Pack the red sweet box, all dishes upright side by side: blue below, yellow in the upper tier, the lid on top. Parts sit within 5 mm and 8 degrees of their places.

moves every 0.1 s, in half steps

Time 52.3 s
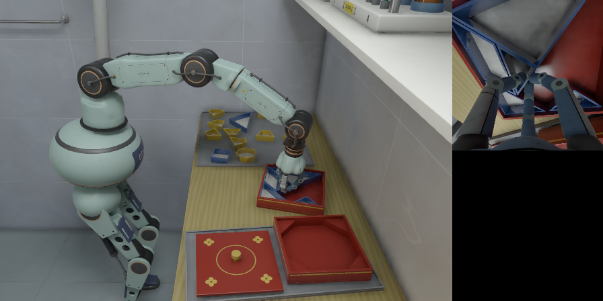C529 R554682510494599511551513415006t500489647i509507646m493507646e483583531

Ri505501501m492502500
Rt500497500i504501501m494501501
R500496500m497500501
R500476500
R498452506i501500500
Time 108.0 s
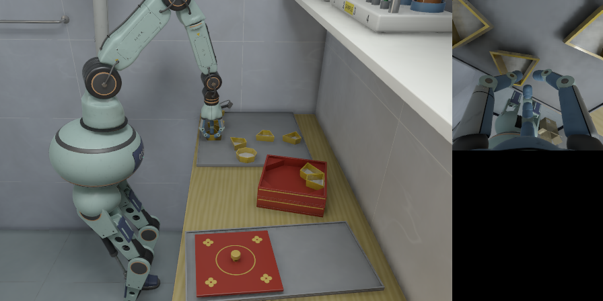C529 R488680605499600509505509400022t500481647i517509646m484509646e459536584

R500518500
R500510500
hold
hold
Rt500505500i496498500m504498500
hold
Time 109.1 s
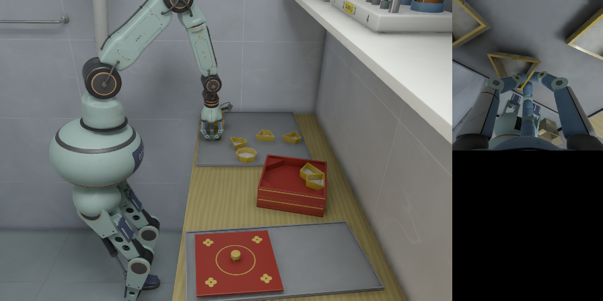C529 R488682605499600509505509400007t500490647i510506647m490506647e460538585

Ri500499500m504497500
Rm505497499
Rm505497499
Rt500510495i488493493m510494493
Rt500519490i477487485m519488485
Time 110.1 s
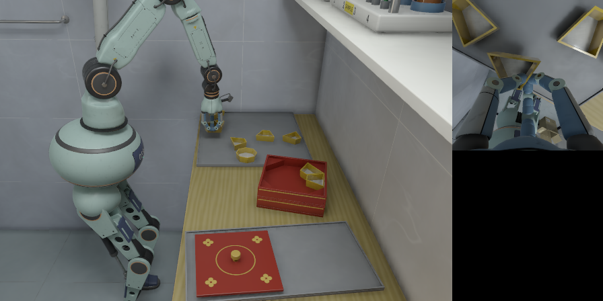C529 R488670604500600509504509400000t500490646i506504645m496503645e454531582

R528424459500516500500
R547442432500526500500
R564470411500534500500
R573490398500540500500
R577500392500542500500
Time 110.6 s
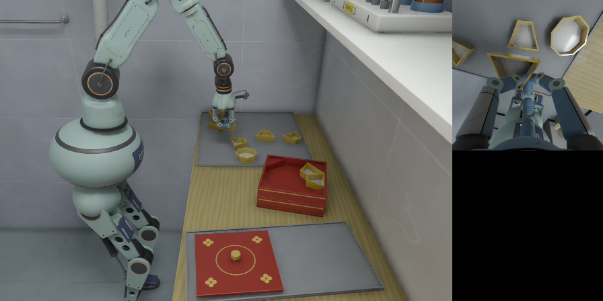C529 R504660583502600509475509404000t500490646i506504645m496503645e451526569

R577502392500542498500
R576502390500542498500
R576502390500542498500
R578502390500544498500i474485479
R579500392500542498500
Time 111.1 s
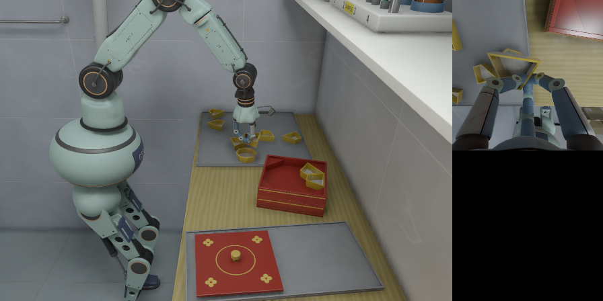C529 R525660553507599508439511421000t500490646i506504645m496503645e460533556

R577500392500542498500
R577502392500542498500
R577502394500542498500
R577500392500542498500
R577500392500542498500
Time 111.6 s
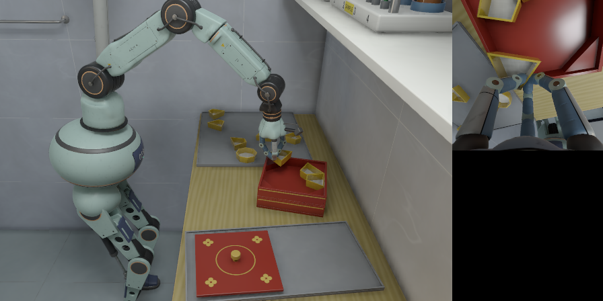C529 R543660526509599506416511448000t500490646i506503645m496503645e470546542

R577500394500542498500
R573502400500540498500
R565502409500536498500
R548500429500528498500
R532500454498518498500
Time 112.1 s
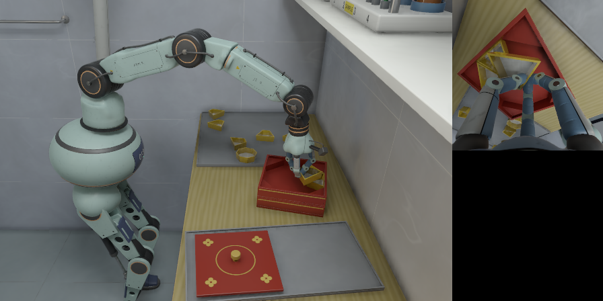C529 R561661500511599503403512480000t500490646i506503645m496503645e478567529

R517500481498508498500
R506500496
hold
hold
R498512502498502500500
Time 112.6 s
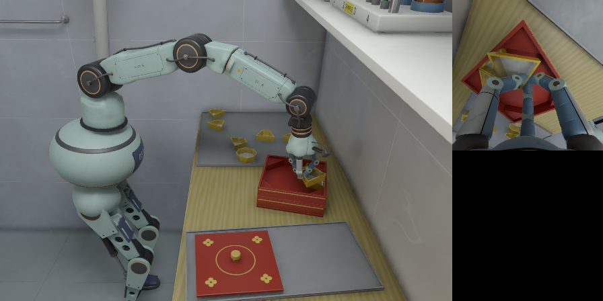C529 R563661498512599502402512484000t500490646i506503645m496503645e479571528

R496524504496504502500
R496530502
R500530500498500500500
R500530500
R500530502
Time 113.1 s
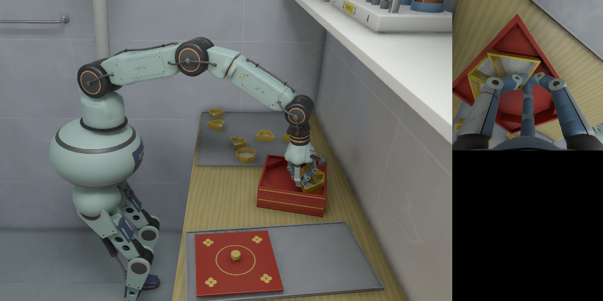C529 R563669498511599500402511485000t500490646i506503645m496503645e480574529

R500528500
R500524500
R500514500
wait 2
Rt500517490i480488485m519488485
Rt500506497i493496496m507496496
Rt500499500i501500500m499500500
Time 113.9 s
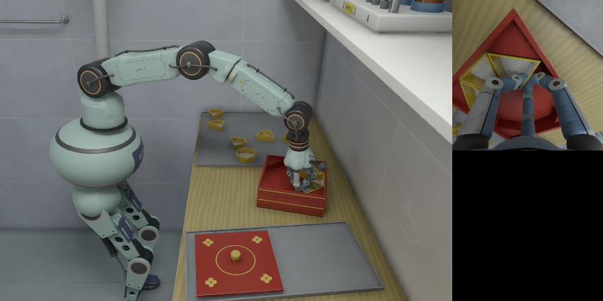C529 R563673498511599500402511485000t500489646i507504646m495504646e481576528

Rt500497500i503501500m497501500
Rt500495500i504502500m496502500
R502502500t500494500i505503500m493503500
Rt500495500i505503501m493504501
R500500500t500499500
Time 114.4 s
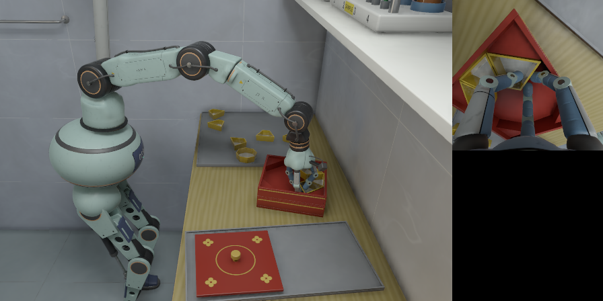C529 R563673498511599500402511485015t500482646i512507646m488508646e481577528

R500496500i503502501m497501501
R500478500
R498456504500498500500i503502500m499500500
R493440522500492500500i501501500
R490438547498484502500
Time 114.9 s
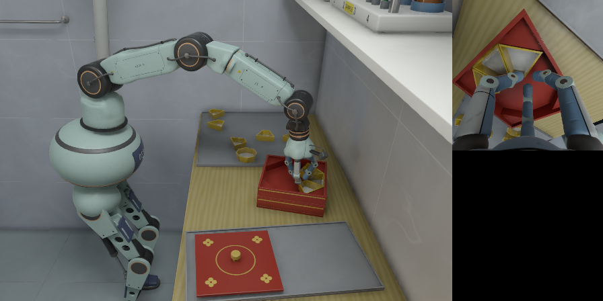C529 R562663501511599500403511480018t500483646i515509646m486508646e479570530

R486458581496472502500
R479484607496460502500i500499500
R476500617494456502500
R476504621494456502500
R478504623496456502500
